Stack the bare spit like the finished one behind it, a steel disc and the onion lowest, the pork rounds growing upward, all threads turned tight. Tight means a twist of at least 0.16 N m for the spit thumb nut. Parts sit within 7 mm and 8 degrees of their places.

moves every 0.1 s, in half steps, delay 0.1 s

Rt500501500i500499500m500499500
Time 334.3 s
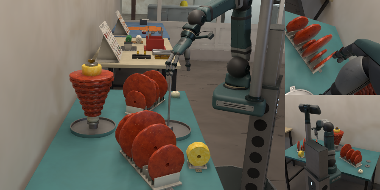C518 R543587597501600499427500431096t515488623i521606624m504606625e623518681

R506494494502494503500t500503501i500498501
R516486484503484508500t500508502i500495501m500497500
R532476472506472516500t500502501i500498501m500496500
R541468461507460522500t500502500i500498500m500499500
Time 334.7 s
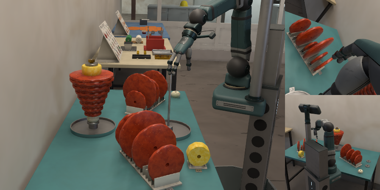C518 R545584594495600501435498424095t515493625i521602625m504604625e624518681

R548462453509454525500t500501500i500498500
R552460451509452525500t500507501i500495501m500499500
R553460450508452526500t500504500i500496500m500495500
R553460450506452527500t500504500i500496500
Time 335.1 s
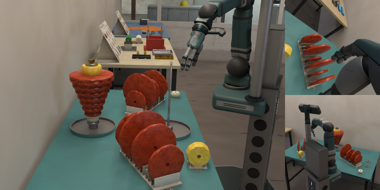C518 R553577586479598503461495408090t515496625i521599626m504603625e626518682

R554462452506454527500t500502499i500497499m500495500
R554462452506456527500t500503500i500496500m500495500
R547466459505462526500t500503500i500497500m500495500
R537474468503470519500t500501500i500499500m500499500
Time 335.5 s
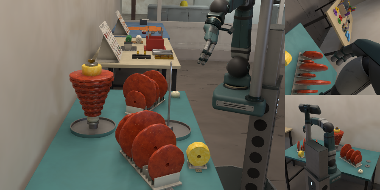C518 R563568576458591497496495400079t515500624i521593625m504595625e628518683

R523486480501482512500t500506500i500497500m500499500
Rt500501500i500499500
Rt500505500i500497500m500497500
Rt500498500i500501500
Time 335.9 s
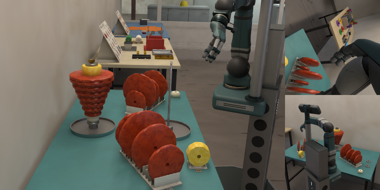C518 R566566573453588494504495400073t515504624i521591625m504594625e628518683

hold
B500500498
B500500492
B500500483
B500500473
B500500465
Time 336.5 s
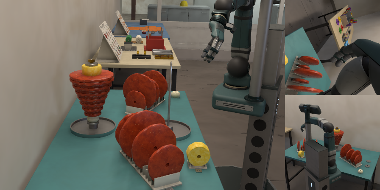C518 R564566574453588495502495400076t515502625i521592625m504592625e628518683

B500500457
B500500449
R498500501 B500500442
R499500503500500500500 B500500436
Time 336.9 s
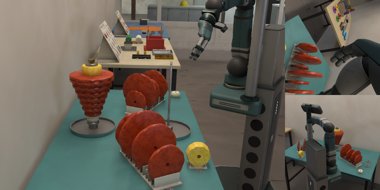C518 R552567584453588500490495401076t515502625i521592625m504592625e628518685

B500500430
B500500425
R498500501 B500500421
B500500417
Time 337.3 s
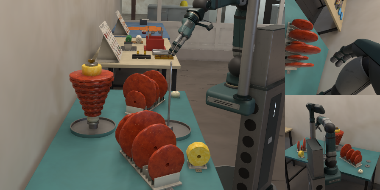C518 R535567604454588509471495404076t515502625i521592625m504592625e629518688

B500500414
B500500413
B500500412
B500500412
